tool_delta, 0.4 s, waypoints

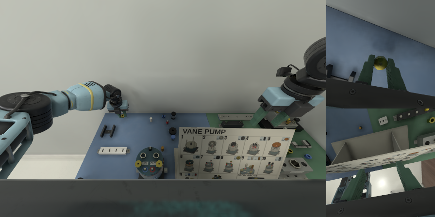R 330 301 232, 0 100 0, 100 0 -1, 60. L -265 579 499, -1 99 12, 99 -1 13, 24. Base. Head 0 46. Camera 623, 0 72 70, 100 0 0

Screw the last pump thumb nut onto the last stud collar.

R500500500 L438540441506499444476 B500500500
